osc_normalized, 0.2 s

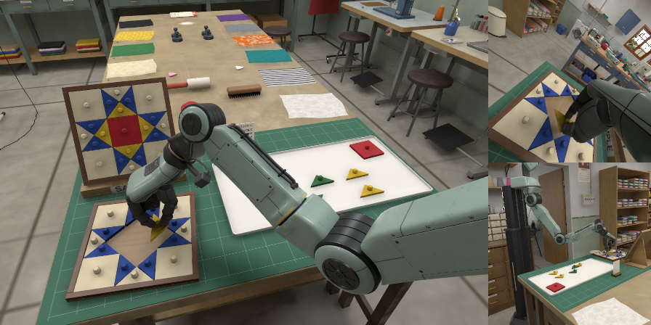R 687 153 63, 0 0 -100, 60 80 0, 0, tips 20 43 148, 22 71 150, 8 54 76, -14 51 68. Base. Camera 245 339 583, 53 -57 -63, -73 -69 0

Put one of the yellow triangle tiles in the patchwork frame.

[0.002, 0.001, -0.027, 0.000, 0.000, 0.000, 1.00, 0.000, 0.000, 0.000, 0.000, 0.000, 0.000, 0.000, 0.000, 0.000, 0.000, 0.000, 0.000, 0.000, 0.000, 0.000]
